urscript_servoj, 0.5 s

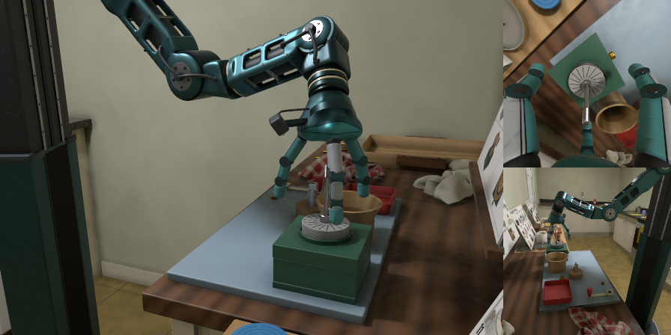R joints 30 38 72 -34 -86 -127, 508 -324 155, -1 -2 -100, -4 100 -2, 142, tips 0 -79 154, 68 39 155, -68 40 155. Torso joints 825. Base. Camera 411 -966 380, -3 96 -27, 100 2 -2
servoj([0.5264, 0.6548, 1.2568, -0.5972, -1.4962, -2.2199])
rq_move(11)
set_thumb([0.000, -0.079, 0.154])
set_index([0.068, 0.039, 0.155])
set_middle([-0.068, 0.040, 0.155])
set_torso([0.825])
set_base([0.000, 0.000, 0.0000])

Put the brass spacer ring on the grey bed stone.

servoj([0.5254, 0.6670, 1.2936, -0.5962, -1.5370, -2.2466])
rq_move(17)
set_thumb([0.000, -0.072, 0.152])
set_index([0.067, 0.038, 0.152])
set_middle([-0.066, 0.039, 0.152])
set_base([0.000, 0.000, -0.0005])
